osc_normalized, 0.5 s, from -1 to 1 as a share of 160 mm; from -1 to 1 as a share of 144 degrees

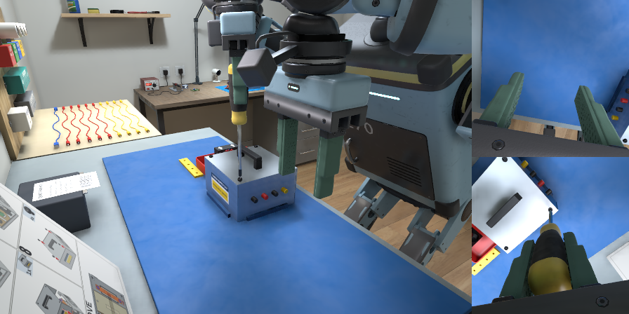R 523 28 259, -2 2 -100, 48 88 0, 29. L 545 219 199, 0 0 -100, -1 -100 0, 55. Base. Camera 773 461 365, -44 -80 -40, -87 49 -1

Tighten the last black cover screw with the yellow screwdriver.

[-0.001, -0.003, -0.002, 0.001, 0.001, 0.339, 1.00, 0.000, 0.000, 0.000, 0.000, 0.000, 0.000, 0.00, 0.000, 0.000, 0.000]
